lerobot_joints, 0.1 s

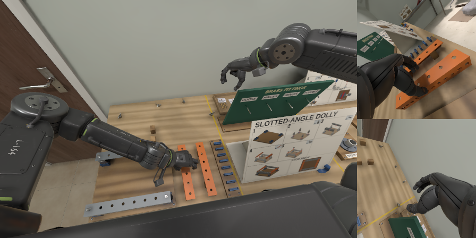R joints 123 73 -120 118 90 -51 15, 491 -263 310, 0 0 -100, 86 50 0, 40, tips 12 13 104, 20 66 106, 5 66 105, -8 34 55, -18 32 50. L joints 82 19 -128 121 19 -25 54, 280 -68 65, 0 -12 -99, 0 99 -12, 50, tips 13 -8 105, 20 -70 105, 5 -71 105, -8 -34 56, -18 -33 50. Torso joints 784. Base. Head -9 54. Camera 125 -13 644, 57 -9 -81, -15 -99 0
{"right_j1.pos": 123.5, "right_j2.pos": 72.6, "right_j3.pos": -120.2, "right_j4.pos": 117.6, "right_j5.pos": 90.1, "right_j6.pos": -51.2, "right_j7.pos": 15.4, "right_grip.pos": 50, "right_thumb_x.pos": 12.3, "right_thumb_y.pos": 13.1, "right_thumb_z.pos": 104.5, "right_index_x.pos": 19.8, "right_index_y.pos": 65.6, "right_index_z.pos": 105.8, "right_middle_x.pos": 4.8, "right_middle_y.pos": 65.9, "right_middle_z.pos": 105.4, "right_ring_x.pos": -8.3, "right_ring_y.pos": 33.8, "right_ring_z.pos": 55.5, "right_little_x.pos": -18.0, "right_little_y.pos": 32.5, "right_little_z.pos": 49.9, "left_j1.pos": 81.7, "left_j2.pos": 19.1, "left_j3.pos": -127.9, "left_j4.pos": 120.8, "left_j5.pos": 19.0, "left_j6.pos": -24.8, "left_j7.pos": 54.3, "left_grip.pos": 62, "left_thumb_x.pos": 12.7, "left_thumb_y.pos": -7.7, "left_thumb_z.pos": 104.5, "left_index_x.pos": 20.0, "left_index_y.pos": -70.3, "left_index_z.pos": 105.1, "left_middle_x.pos": 5.4, "left_middle_y.pos": -70.6, "left_middle_z.pos": 105.5, "left_ring_x.pos": -8.4, "left_ring_y.pos": -33.6, "left_ring_z.pos": 55.9, "left_little_x.pos": -18.3, "left_little_y.pos": -32.7, "left_little_z.pos": 50.4, "t1.pos": 784.2, "forward.pos": 0.0, "left.pos": 0.0, "turn_left.pos": 0.0, "pan.pos": -8.6, "tilt.pos": 54.4}

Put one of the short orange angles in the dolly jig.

{"right_j1.pos": 123.5, "right_j2.pos": 72.5, "right_j3.pos": -120.2, "right_j4.pos": 117.6, "right_j5.pos": 90.1, "right_j6.pos": -51.2, "right_j7.pos": 15.4, "right_grip.pos": 50, "right_thumb_x.pos": 12.2, "right_thumb_y.pos": 13.1, "right_thumb_z.pos": 104.5, "right_index_x.pos": 19.8, "right_index_y.pos": 65.7, "right_index_z.pos": 105.8, "right_middle_x.pos": 4.8, "right_middle_y.pos": 65.9, "right_middle_z.pos": 105.3, "right_ring_x.pos": -8.3, "right_ring_y.pos": 33.8, "right_ring_z.pos": 55.5, "right_little_x.pos": -17.3, "right_little_y.pos": 32.7, "right_little_z.pos": 50.4, "left_j1.pos": 81.3, "left_j2.pos": 19.1, "left_j3.pos": -128.0, "left_j4.pos": 120.4, "left_j5.pos": 18.7, "left_j6.pos": -24.6, "left_j7.pos": 54.3, "left_grip.pos": 62, "left_thumb_x.pos": 12.7, "left_thumb_y.pos": -8.3, "left_thumb_z.pos": 104.5, "left_index_x.pos": 20.0, "left_index_y.pos": -70.0, "left_index_z.pos": 105.1, "left_middle_x.pos": 5.3, "left_middle_y.pos": -70.2, "left_middle_z.pos": 105.5, "left_ring_x.pos": -8.4, "left_ring_y.pos": -33.6, "left_ring_z.pos": 56.1, "left_little_x.pos": -18.0, "left_little_y.pos": -32.7, "left_little_z.pos": 50.8, "t1.pos": 784.1, "forward.pos": 0.0, "left.pos": 0.1, "turn_left.pos": 0.0, "pan.pos": -8.6, "tilt.pos": 54.4}
